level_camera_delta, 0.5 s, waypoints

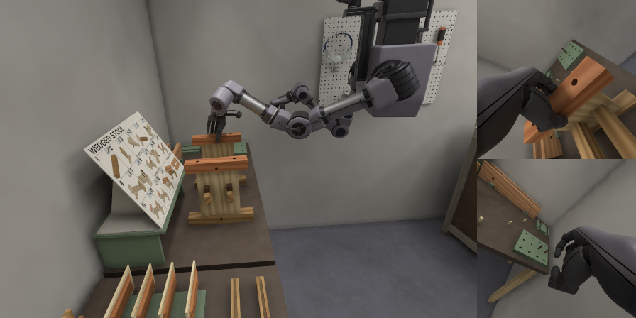R 188 385 1488, -26 94 20, -94 -29 15, 8, tips 15 30 108, 22 63 110, 5 43 74, -11 40 66, -27 38 59. L -115 369 1088, -25 97 2, 4 3 -100, 40, tips 14 -18 124, 23 -73 126, 5 -73 126, -13 -73 121, -32 -67 110. Base. Camera 1416, -2 40 91, 100 5 0

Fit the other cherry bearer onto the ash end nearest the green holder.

R501500499500500500501t500500500i500500500m500500500r500500500l500500499 L500501500500500500512t500507500i501492500m500492500r499492500l498491500 B500500500
